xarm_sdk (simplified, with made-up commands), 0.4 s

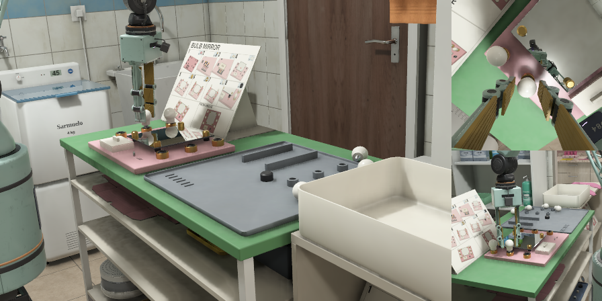R 515 22 87, -2 9 -100, -79 -61 -4, 50. Base. Camera -170 -1557 430, 50 82 -27, 84 -54 -7
arm.set_servo_cartesian([515.0, 22.1, 86.6, -177.7, 4.8, -52.1])
arm.set_gripper_position(241)
base.move(0.0, 0.0, 0.0)

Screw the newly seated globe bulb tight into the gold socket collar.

arm.set_servo_cartesian([515.3, 23.9, 86.7, -180.0, 0.1, -50.0])
